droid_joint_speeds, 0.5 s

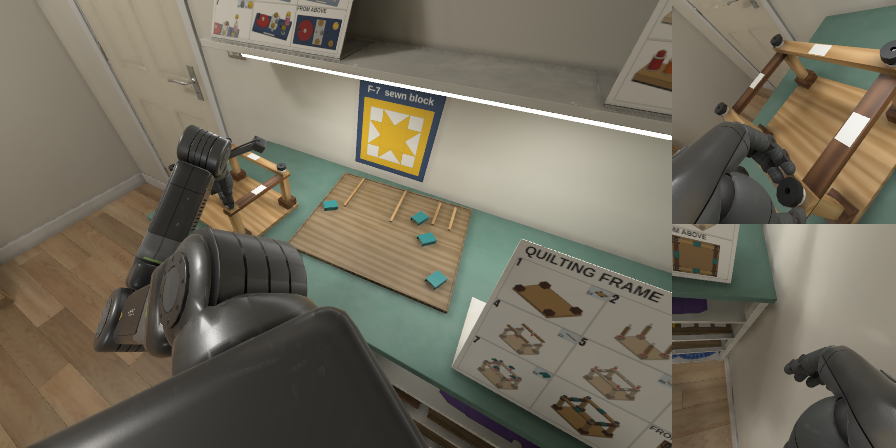R joints 119 101 -112 137 -105 82 -133, 277 -376 204, -25 4 -97, 95 -16 -26, 96, tips 15 -12 123, 21 106 124, 4 106 125, -13 107 122, -28 104 102. L joints -39 29 82 123 27 -103 44, 31 662 170, 0 0 -100, 7 -100 0, 31, tips 15 -24 124, 23 -70 126, 6 -70 126, -10 -40 66, -21 -39 60. Torso joints 365. Base. Head 62 46. Camera 27 71 619, 33 62 -72, 88 -47 0

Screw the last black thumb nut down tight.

[0.00, 0.00, 0.00, 0.00, 0.00, 0.00, 0.00, 0.00, 0.000, 0.000, 0.000, 0.000, 0.000, 0.000, 0.000, 0.000, 0.000, 0.000, 0.000, 0.000, 0.000, 0.000, 0.000, -0.03, -0.04, 0.05, 0.00, 0.10, 0.10, -0.15, 0.92, 0.001, -0.013, 0.002, 0.000, 0.018, 0.000, 0.000, 0.019, 0.000, 0.000, 0.000, 0.000, 0.000, 0.000, 0.000, 0.000, 0.000, 0.000, 0.000, 0.00, 0.00]
